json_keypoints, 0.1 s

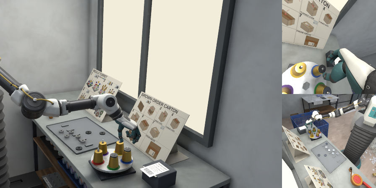R 454 -678 165, 0 0 -100, 71 -71 0, 42, tips 15 18 124, 23 76 125, 6 75 126, -10 40 66, -21 39 59. Base. Camera -531 -1523 827, 74 59 -31, 64 -77 7
{"arm": {"points": [454.7, -678.2, 285.3, 432.2, -656.2, 165.4, 476.2, -700.2, 165.2], "thumb": [14.7, 18.1, 124.5], "index": [23.3, 75.7, 125.1], "middle": [6.0, 75.1, 125.5], "ring": [-9.7, 39.9, 65.9], "little": [-21.5, 39.4, 59.5]}, "base": [0.0, 0.0, 0.000]}

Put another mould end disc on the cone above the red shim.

{"arm": {"points": [454.5, -678.1, 285.1, 431.5, -655.9, 165.1, 476.3, -700.6, 165.0], "thumb": [14.6, 17.9, 124.5], "index": [23.3, 76.7, 126.1], "ring": [-9.7, 40.0, 65.6], "little": [-21.3, 39.4, 59.6]}, "base": [-0.1, 0.2, 0.000]}
